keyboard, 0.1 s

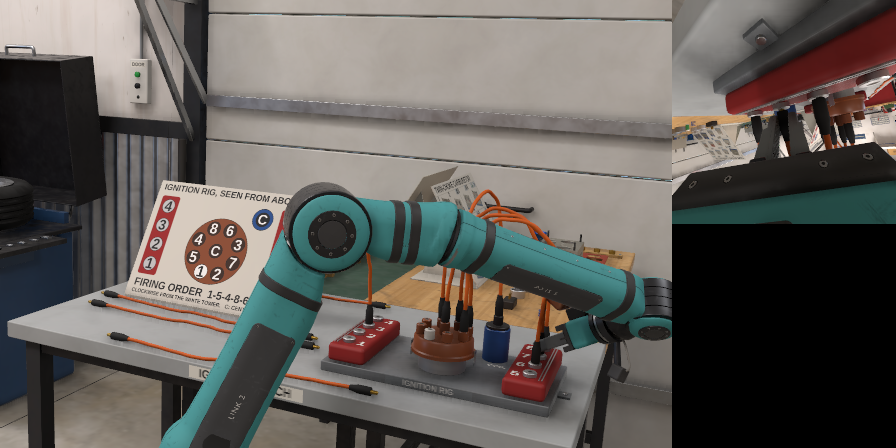R 402 456 1350, -56 52 64, -75 1 -66, 14. Base. Camera 539, 1 18 98, 100 -5 0

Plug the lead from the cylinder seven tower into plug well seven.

> x14
